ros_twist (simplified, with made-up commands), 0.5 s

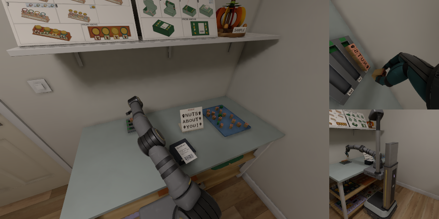R 724 48 119, 6 -31 -95, 100 -2 7, 10, tips 13 24 105, 13 56 105, 5 37 53. Base. Camera 21 128 677, 74 -28 -62, -36 -93 0

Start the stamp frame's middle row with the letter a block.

twist: {linear: {x: -0.003, y: 0.016, z: -0.087}, angular: {x: 0.00, y: 0.00, z: 0.00}}
gripper: {position: 0.000}
thumb: {thumb_x: 0.000, thumb_y: 0.000, thumb_z: 0.000}
index: {index_x: 0.000, index_y: 0.000, index_z: 0.000}
middle: {middle_x: 0.000, middle_y: 0.000, middle_z: 0.000}
cmd_vel: {linear: {x: 0.000, y: 0.000}, angular: {z: 0.000}}
